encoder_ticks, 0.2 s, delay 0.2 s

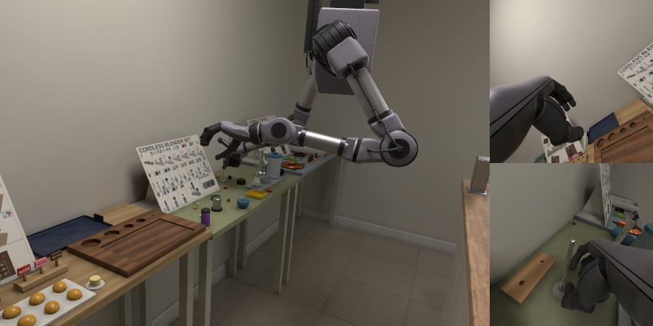R joints 10 14 56 -28 -57 125, 475 -508 859, 40 -3 -92, -23 -97 -7, 13, tips 16 27 108, 23 66 109, 5 43 74, -11 40 66, -27 37 59. L joints -40 17 139 0 -19 5, 371 281 1145, 67 -2 -74, -72 22 -66, 40, tips 15 -19 124, 23 -74 125, 5 -75 125, -13 -75 122, -34 -75 109. Torso joints 648. Base. Camera 132 1338 1393, 13 -96 -26, -99 -14 6
2163,2203,2688,1725,1396,3465,13,16,27,108,23,66,109,5,43,74,-11,40,66,-27,37,59,1592,2243,3628,2049,1830,2109,40,15,-19,124,23,-74,125,5,-75,125,-13,-75,122,-34,-75,109,648,0,0,2048

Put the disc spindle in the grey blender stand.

2195,2201,2643,1716,1408,3467,12,16,27,109,23,66,109,5,44,74,-11,40,65,-27,38,59,1592,2243,3627,2050,1830,2109,40,15,-19,124,23,-74,125,5,-74,125,-14,-75,122,-34,-75,110,648,0,0,2048
